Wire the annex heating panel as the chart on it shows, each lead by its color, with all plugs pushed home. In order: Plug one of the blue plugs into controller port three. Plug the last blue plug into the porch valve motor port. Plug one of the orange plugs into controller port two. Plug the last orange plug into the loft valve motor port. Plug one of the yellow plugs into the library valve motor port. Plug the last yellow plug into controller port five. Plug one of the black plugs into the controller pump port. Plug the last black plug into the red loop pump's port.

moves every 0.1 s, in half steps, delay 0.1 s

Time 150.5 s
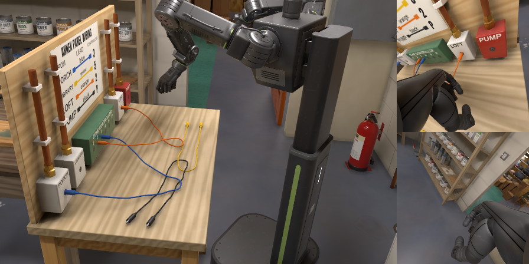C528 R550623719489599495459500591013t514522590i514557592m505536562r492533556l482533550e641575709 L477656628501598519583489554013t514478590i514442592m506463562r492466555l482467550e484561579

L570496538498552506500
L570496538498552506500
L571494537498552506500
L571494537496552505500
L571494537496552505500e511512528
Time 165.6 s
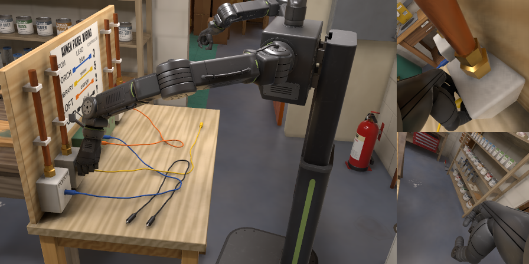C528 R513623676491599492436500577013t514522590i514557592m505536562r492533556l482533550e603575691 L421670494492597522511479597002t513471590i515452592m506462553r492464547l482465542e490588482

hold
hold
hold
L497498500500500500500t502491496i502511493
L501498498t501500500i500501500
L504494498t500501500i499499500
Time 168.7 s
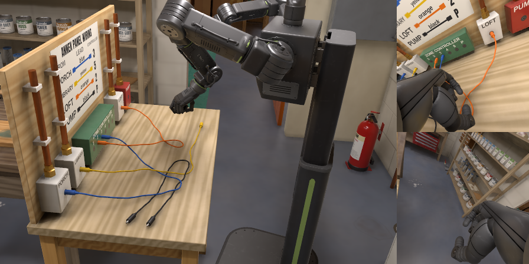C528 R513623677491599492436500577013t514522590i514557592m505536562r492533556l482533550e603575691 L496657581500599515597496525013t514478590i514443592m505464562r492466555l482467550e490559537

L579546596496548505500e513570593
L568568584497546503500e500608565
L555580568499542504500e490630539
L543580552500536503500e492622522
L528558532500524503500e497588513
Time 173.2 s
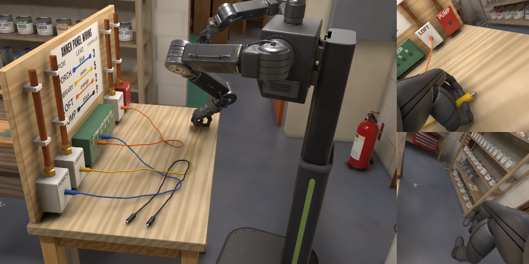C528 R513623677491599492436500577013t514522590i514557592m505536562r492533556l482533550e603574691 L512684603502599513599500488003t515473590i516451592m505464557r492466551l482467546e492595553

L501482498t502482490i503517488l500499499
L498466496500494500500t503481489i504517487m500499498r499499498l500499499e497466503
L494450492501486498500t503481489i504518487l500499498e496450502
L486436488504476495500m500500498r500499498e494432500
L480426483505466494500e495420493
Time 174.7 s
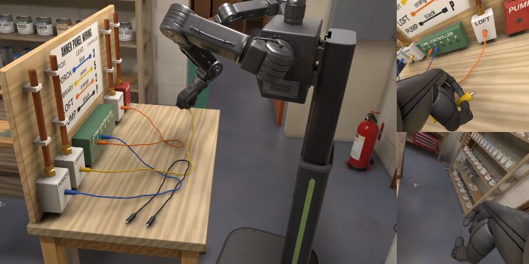C528 R513623677491599492436500577013t514522590i514557592m505536562r492533556l482533550e603574691 L493659591502597522585487552002t515472590i516452592m505463553r492464547l482465543e488565540

L426500448506452492500
L428500449506450492500
L428500449506450492500
L428498449506450492500
L428498449506452492500
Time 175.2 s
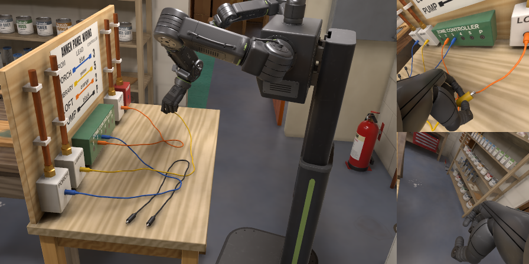C528 R513623677491599492436500577013t514522590i514557592m505536562r492533556l482533550e603574691 L478659581499596527562479576002t515472590i516452592m505463553r492464547l482465543e485567528

L428498449506452492500
L428502449506452492500
L428504449506452492500
L429512450506452492500
L431518452506452492500
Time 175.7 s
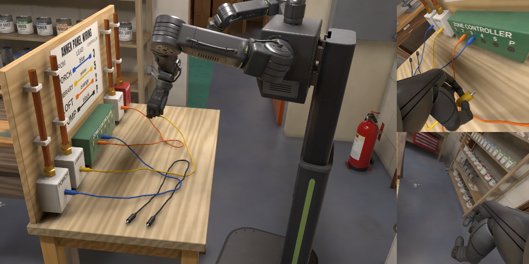C528 R513623677491599492436500577013t514522590i514557592m505536562r492533556l482533550e603574691 L463659572495595530532473591002t515472590i516452592m505463553r492464547l482465543e483570518

L440522457505456494500
L450520463504464495500
L468514476503476497500
hold
L495502493
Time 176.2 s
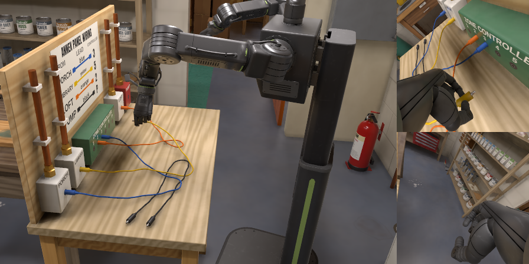C528 R513623677491599492436500577013t514522590i514557592m505536562r492533556l482533550e603574691 L452663565491595531507469595002t515472590i516452592m505463553r492464547l482465543e482575515

hold
hold
L490504499
L476510501
L451518503500502500500
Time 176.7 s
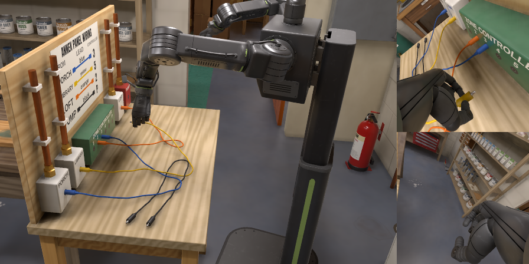C528 R513623677491599492436500577013t514522590i514557592m505536562r492533556l482533550e603574691 L450664565491595531505469595002t515472590i516452592m505463553r492464547l482465543e482576516

L431526504
L420528505500502500500
L422524505500502500500
L436516504
L455508501
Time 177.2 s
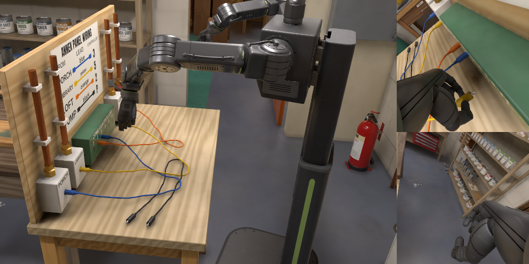C528 R513623677491599492436500577013t514522590i514557592m505536562r492533556l482533550e603574691 L436669566492595531506470595002t515472590i516452592m505463553r492464547l482465543e482584523

L474502499
hold
hold
L498500499
hold
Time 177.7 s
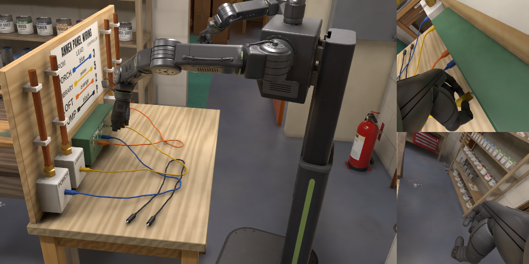C528 R513623677491599492436500577013t514522590i514557592m505536562r492533556l482533550e603574691 L432670566492595531506470595002t515472590i516452592m505463553r492464547l482465543e482586525

hold
hold
L498498499501500498500
L496498499
L493498499
L493498499
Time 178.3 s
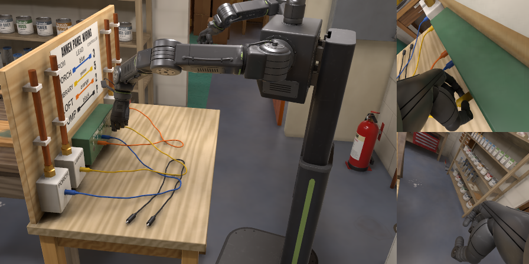C528 R513623677491599492436500577013t514522590i514557592m505536562r492533556l482533550e603574691 L432670566493595531506469595002t515472590i516452592m505463553r492464547l482465543e482587526

L491498498
L491498498
L491498498500502500500
hold
hold
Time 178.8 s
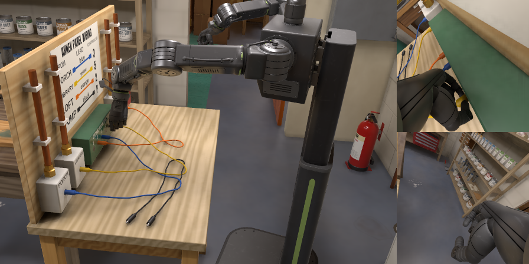C528 R513623677491599492436500577013t514522590i514557592m505536562r492533556l482533550e603574691 L430670567493595531506469595002t515472590i515452592m505463553r492464547l482465543e482588527

hold
hold
L494498500
L492498501
L489498501
L486498501
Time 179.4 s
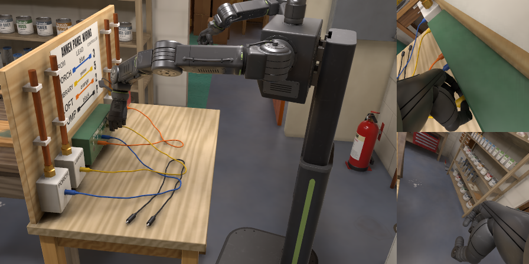C528 R513623677491599492436500577013t514522590i514557592m505536562r492533556l482533550e603574691 L430669567493595531507469595002t514471590i515452592m505463553r492464547l482465543e483588527

L485498503
L483498504
hold
L490498502
hold
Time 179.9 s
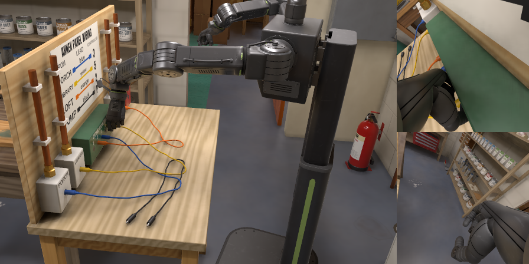C528 R513623677491599492436500577013t514522590i514557592m505536562r492533556l482533550e603574691 L428670567493595531507469595002t513471590i515451592m505463553r492464547l482465543e483590529

hold
hold
L497498500t502491496i502511494
L503498497t501500500i500501500
L504492495501500498500t500501500i500499500
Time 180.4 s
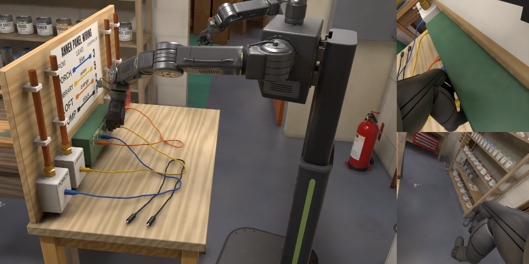C528 R513623677491599492436500577013t514522590i514557592m505536562r492533556l482533550e603574691 L428670567493595531507469595002t513471590i515450592m505463553r492464547l482465543e483589529

L508486494t500502500i500499500
L516472490498504499500t500502500i500499499
L527458486499510502500t500503500i500499499e496454471
L539446486496520505500t500506501i499493499m500501503r500500501l500501502e498438459
L547440485495530506500t501505501i499494500m500500505r500502505l501502503e501430456
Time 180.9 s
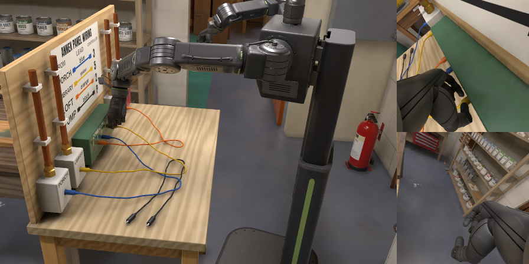C528 R513623677491599492436500577013t514522590i514557592m505536562r492533556l482533550e603575691 L431664566494595531511470595008t513476590i515446592m505463554r492464547l482465543e482582523

L551436486492538506500m500500505l500502504
L553436484492544506500t501501500m500500505r500501503
L550438475492548506500m500500504r500500502
L545442462492548506500m500500503l501500501
L538444449491548508500r500500502l501500501
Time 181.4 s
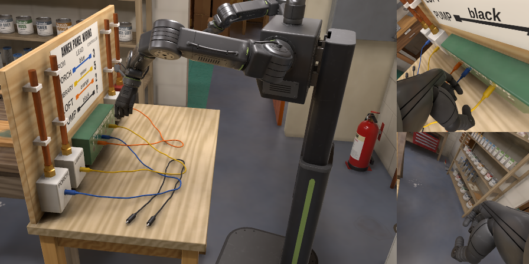C528 R513623677491599492436500577013t514522590i514557592m505536562r492533556l482533550e603575691 L441652562497596527540476589013t514479590i514442592m505463561r492466553l482467547e484568512

L533448436492548509500m500500501l501500501
L530448431492550509500r500500502l500500501
L528450430491550508500l500500502
L528450430491548508500
L527452431491548508500
